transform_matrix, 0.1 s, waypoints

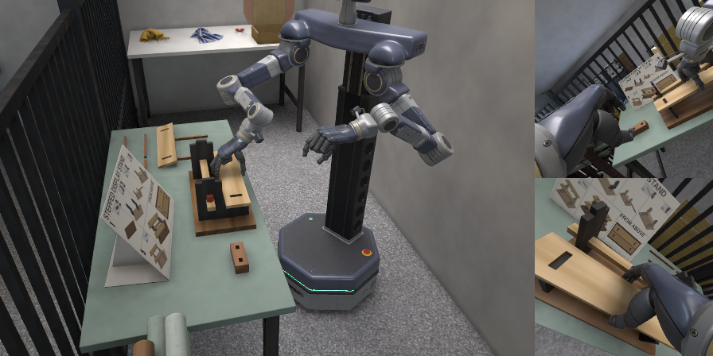R 564 -50 105, 4 4 -100, 86 -51 1, 75, tips 15 3 124, 24 93 126, 6 92 125, -10 43 56, -22 41 51. L 481 252 271, 47 -27 -84, -72 43 -54, 25, tips 15 -19 124, 15 -75 125, 7 -44 74, -10 -40 66, -21 -39 59. Base. Camera 1350 951 916, -58 -60 -55, -72 69 0
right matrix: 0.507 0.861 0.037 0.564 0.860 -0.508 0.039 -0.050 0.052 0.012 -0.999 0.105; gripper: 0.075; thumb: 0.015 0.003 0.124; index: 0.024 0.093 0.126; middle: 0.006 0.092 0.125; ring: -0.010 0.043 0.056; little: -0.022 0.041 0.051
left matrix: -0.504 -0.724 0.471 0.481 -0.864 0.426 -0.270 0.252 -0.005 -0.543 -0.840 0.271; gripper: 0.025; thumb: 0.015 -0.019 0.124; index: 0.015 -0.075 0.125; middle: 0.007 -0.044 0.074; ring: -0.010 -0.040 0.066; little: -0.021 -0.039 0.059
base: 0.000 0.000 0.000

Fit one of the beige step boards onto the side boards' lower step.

right matrix: 0.508 0.861 0.035 0.564 0.860 -0.509 0.034 -0.050 0.047 0.013 -0.999 0.101; gripper: 0.059; thumb: 0.015 0.026 0.123; index: 0.024 0.083 0.127; middle: 0.006 0.079 0.124; little: -0.021 0.040 0.052
left matrix: -0.504 -0.724 0.471 0.481 -0.864 0.426 -0.269 0.251 -0.006 -0.543 -0.840 0.271; middle: 0.007 -0.044 0.075; little: -0.022 -0.039 0.059
